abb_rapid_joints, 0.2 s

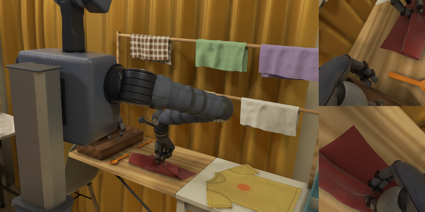R joints 70 37 -104 107 50 -69 86, 438 -118 42, -38 3 -93, 92 -7 -38, 0, tips 14 44 121, 23 58 124, 6 57 124, -10 43 56, -22 42 51. L joints 74 54 -104 115 50 -36 31, 468 140 103, 0 0 -100, -69 72 0, 30, tips 15 -24 124, 24 -69 125, 7 -69 125, -10 -41 66, -22 -39 60. Torso joints 771. Base. Camera -715 -689 680, 86 43 -28, 46 -89 4
T_ROB_R: MoveAbsJ [69.7,37.3,-104.0,107.1,49.9,-68.7,85.8], vmax, fine, tool0;
T_ROB_R: g_MoveTo 0.0;
T_ROB_R: Set_thumb [14.3,43.6,121.5];
T_ROB_R: Set_index [22.5,57.5,124.0];
T_ROB_R: Set_middle [5.9,57.2,124.2];
T_ROB_R: Set_ring [-10.4,42.8,55.7];
T_ROB_R: Set_little [-22.0,42.0,50.7];
T_ROB_L: MoveAbsJ [73.9,54.3,-103.8,114.9,49.9,-36.4,31.1], vmax, fine, tool0;
T_ROB_L: g_MoveTo 30.0;
T_ROB_L: Set_thumb [14.9,-24.2,124.4];
T_ROB_L: Set_index [24.0,-69.1,125.3];
T_ROB_L: Set_middle [6.6,-69.2,125.1];
T_ROB_L: Set_ring [-10.2,-40.6,65.7];
T_ROB_L: Set_little [-21.7,-39.0,59.7];
Set_torso [771.2];
Set_base [0.0,0.0,0.0];

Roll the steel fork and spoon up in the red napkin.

T_ROB_R: MoveAbsJ [68.7,36.7,-104.2,105.7,48.9,-67.8,85.8], vmax, fine, tool0;
T_ROB_R: Set_thumb [16.7,55.5,116.5];
T_ROB_R: Set_index [21.6,50.7,121.5];
T_ROB_R: Set_middle [5.9,49.9,121.0];
T_ROB_R: Set_ring [-10.6,43.1,55.5];
T_ROB_R: Set_little [-21.6,42.0,50.6];
T_ROB_L: g_MoveTo 30.1;
T_ROB_L: Set_thumb [15.0,-24.1,124.4];
T_ROB_L: Set_index [24.0,-69.2,125.3];
T_ROB_L: Set_middle [6.6,-69.2,125.0];
T_ROB_L: Set_ring [-10.3,-40.6,65.9];
T_ROB_L: Set_little [-21.0,-39.1,59.0];
